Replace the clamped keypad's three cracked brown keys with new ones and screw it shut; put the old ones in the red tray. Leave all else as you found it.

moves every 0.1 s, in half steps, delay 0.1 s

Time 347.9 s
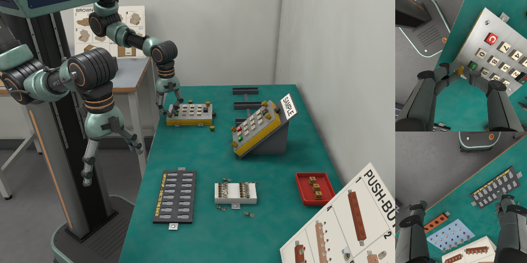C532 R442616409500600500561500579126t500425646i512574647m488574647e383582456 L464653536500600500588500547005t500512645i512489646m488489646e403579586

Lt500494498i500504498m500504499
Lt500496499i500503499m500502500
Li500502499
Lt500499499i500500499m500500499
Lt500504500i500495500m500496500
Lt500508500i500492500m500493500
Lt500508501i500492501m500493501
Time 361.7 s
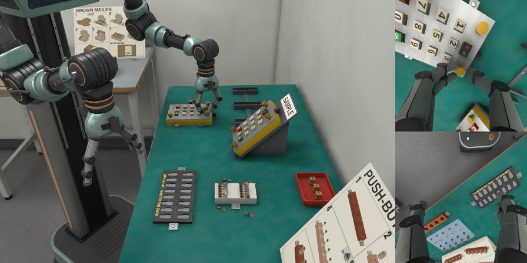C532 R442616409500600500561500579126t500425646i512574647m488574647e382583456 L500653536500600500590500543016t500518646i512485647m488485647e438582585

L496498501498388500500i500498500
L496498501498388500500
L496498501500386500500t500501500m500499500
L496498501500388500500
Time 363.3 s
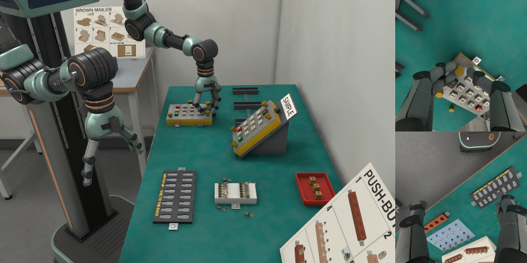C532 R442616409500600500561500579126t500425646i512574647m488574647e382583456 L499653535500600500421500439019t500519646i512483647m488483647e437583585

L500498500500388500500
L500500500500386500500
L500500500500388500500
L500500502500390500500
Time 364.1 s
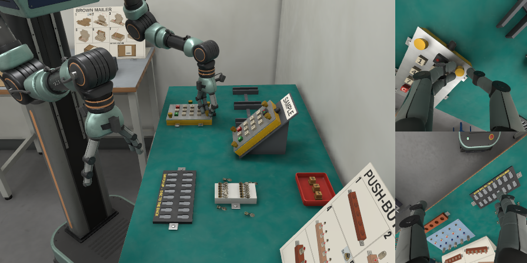C532 R442616409500600500561500579126t500425646i512574647m488574647e382583456 L500654535500600500556500417019t500519646i512483647m488483647e438583584

hold
Lt500498500i500502500m500502500
Lt500495500i500505500m500505500
Lt500495500
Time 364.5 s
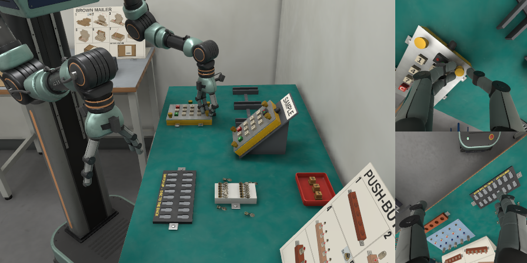C532 R442616409500600500561500579126t500425646i512574647m488574647e382583456 L500654535501600500556499417018t500518646i512483647m488483647e438583584

L498498500500502500500t500495500i500505500m500505500
Lt500495500i500503500m500501500
L498498500500506500500t500498499i500502499m500501499
L498498500500512500500t500496498i500504498m500504498
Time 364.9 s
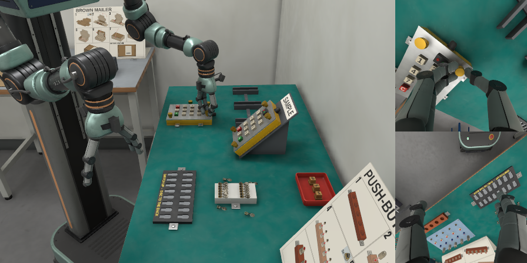C532 R442616409500600500561500579126t500425646i512574647m488574647e382583456 L500654535500600500555499416010t500514646i512487647m488486647e438583584

L498498500502542500500t500493496i500507497m500507497
L496498499502584500500t500491496
L496496499500610500500m500507498
L496496499500616500500
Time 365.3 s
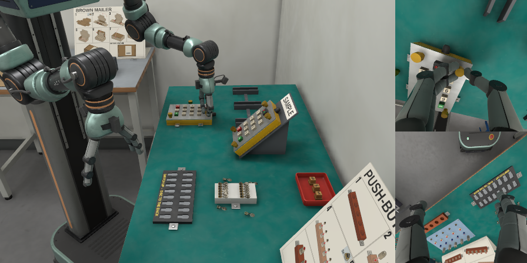C532 R442616409500600500561500579126t500425646i512574647m488574647e382583456 L500654535500600500514500401008t500513645i512488646m488487646e438583584

L496496501500616500500
L496496501500616500500
L496498501500618500500
L496496501500618500500
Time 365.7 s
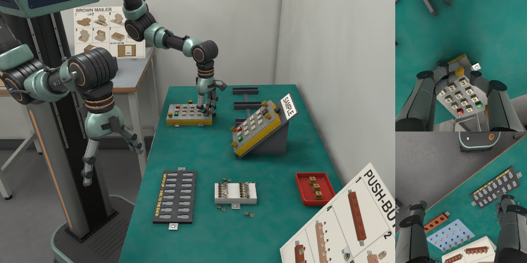C532 R442616409500600500561500579126t500425646i512574647m488574647e382583456 L499654535500600500433500426008t500513645i512488646m488488646e437583584

L497496503500616500500
L497498503500614500500
L497496503500614500500
L498496502500618500500
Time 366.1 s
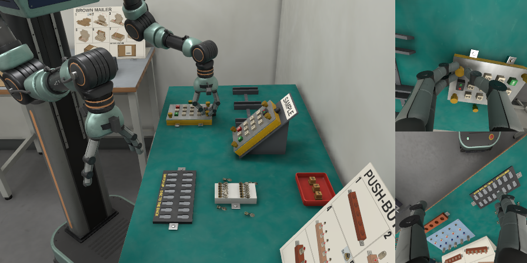C532 R442616409500600500561500579126t500425646i512574647m488574647e382583456 L499654536500600500401500514008t500513645i512488646m488488647e437583585

L498498502500616500500
L498496502500616500500
L498496502500616500500
L500496500500616500500
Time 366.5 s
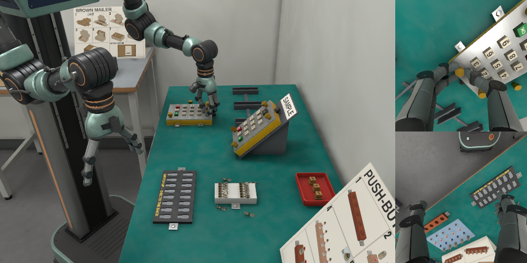C532 R442616409500600500561500579126t500425646i512574647m488574647e382583456 L499654536500600500438500579008t500513645i512489646m488488647e437582585

L500496500502618500500
L500496500502618500500
L500496500500618500500
L500496500500618500500
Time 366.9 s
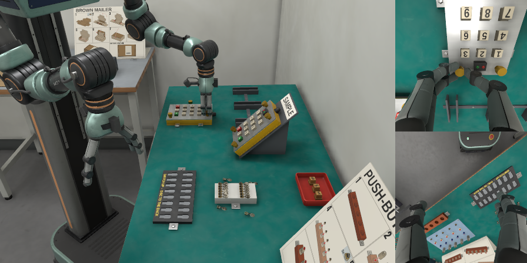C532 R442616409500600500561500579126t500425646i512574647m488574647e382583456 L500654537500600500532500595008t500513645i512489646m488488647e438582585

L500496498500616500500
L500496498500616500500
L500496498500616500500
L498496498500616498500
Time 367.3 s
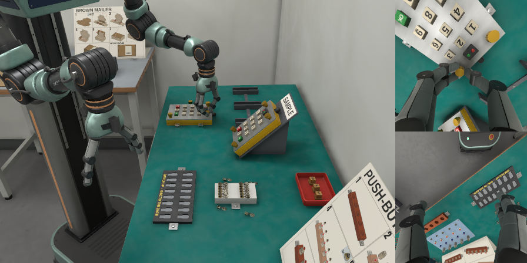C532 R442616409500600500561500579126t500425646i512574647m488574647e382583456 L500654536500600500588500547008t500513645i512489646m488488647e438582585

L498496498500618498500
L498496498500616500500
L498496498502584500500
hold
